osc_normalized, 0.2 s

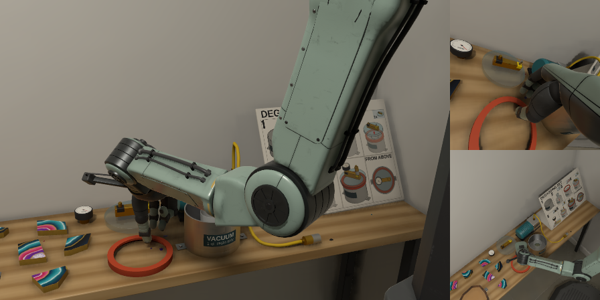R 587 39 35, 3 -3 -100, 64 -76 4, 36, tips 20 29 149, 31 84 150, 8 84 150, -13 48 80. Camera -235 414 578, 77 -53 -36, -56 -83 3

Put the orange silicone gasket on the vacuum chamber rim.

[0.001, 0.000, -0.033, 0.000, 0.000, 0.000, 0.46, 0.001, 0.027, -0.009, -0.003, -0.006, -0.006, 0.000, -0.006, -0.009, 0.000, 0.000, 0.000]
